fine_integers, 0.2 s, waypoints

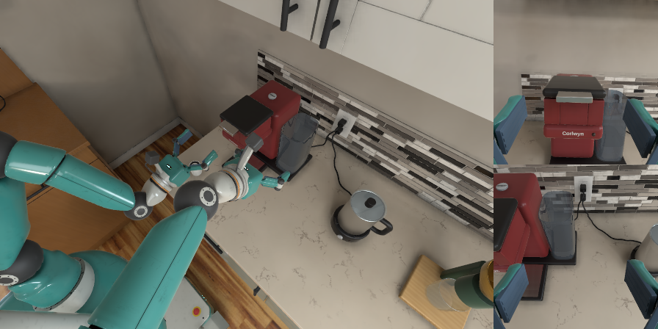R 642 -141 346, 86 4 -50, 5 -100 0, 96. L 591 49 312, 98 0 21, 0 -100 0, 96. Camera 386 -327 822, 38 39 -84, 69 -72 -2
64188,-14052,34558,-27012,-648,-15514,9600,59147,4941,31210,-19709,21,-24425,9553

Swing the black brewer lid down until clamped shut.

done
